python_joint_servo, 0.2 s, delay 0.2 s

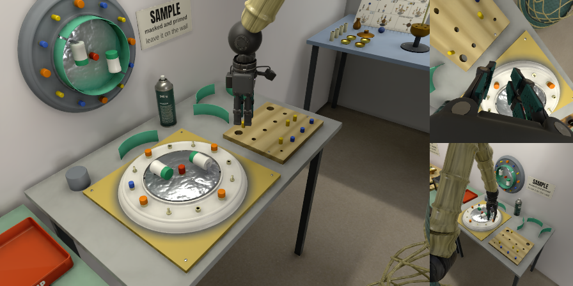R joints 153 10 -12 123 -6 -29 -4, 588 -367 159, -1 1 -100, 10 99 1, 33. Torso joints 630. Base. Camera 577 494 691, 9 -80 -59, -100 -9 -3
arm.servo_j([2.667, 0.181, -0.212, 2.151, -0.113, -0.500, -0.068])
arm.gripper.move(0.033)
torso.move(0.630)
base.move(0.000, 0.000, 0.000)

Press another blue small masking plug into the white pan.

arm.servo_j([2.759, 0.242, -0.363, 2.294, -0.189, -0.424, -0.149])
